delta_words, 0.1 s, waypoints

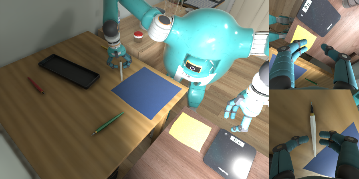R -40 605 725, 19 98 6, 98 -19 8, 25, tips 0 -22 130, 12 20 131, -12 20 131. L 379 504 331, 0 100 1, -11 1 -99, 37, tips 0 28 146, 12 -26 147, -12 -26 147. Base. Camera 622, 4 73 68, 100 -6 0

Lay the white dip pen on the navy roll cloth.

R right 0 tipaway 0 close 2t500502500i500499500m500499500 L left 1 away 1 tipaway 0 close 1t500499499i500500500m500500500 B500500500
